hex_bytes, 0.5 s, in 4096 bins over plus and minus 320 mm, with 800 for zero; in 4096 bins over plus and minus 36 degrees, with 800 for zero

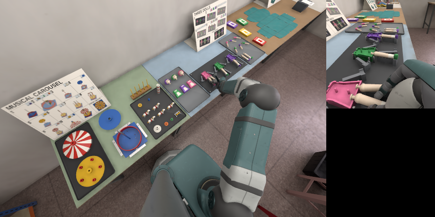R 388 754 573, -38 77 52, 88 11 47, 5, tips 15 32 124, 16 59 125, 7 44 69. Base. Head 53 66. Camera 1601, 0 91 41, 100 0 0

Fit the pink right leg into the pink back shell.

7F880380F800800800FFF7FE7FA8037FB802806800800800800800800800800
